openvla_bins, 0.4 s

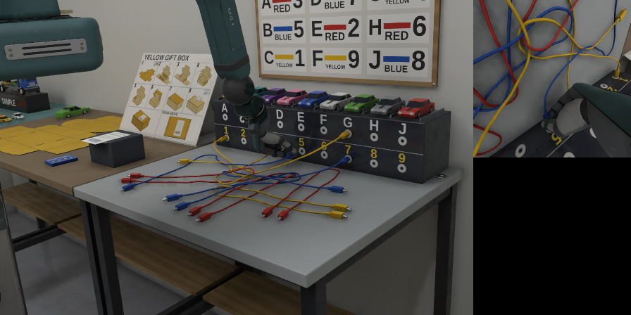R 140 -14 1322, 89 40 21, -39 45 80, 0, tips 17 39 124, 15 60 126, 7 45 62. Base. Camera 407, -7 -96 -28

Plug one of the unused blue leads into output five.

129 128 129 128 128 128 0 127 128 129 128 128 128 128 128 128 128 128 128
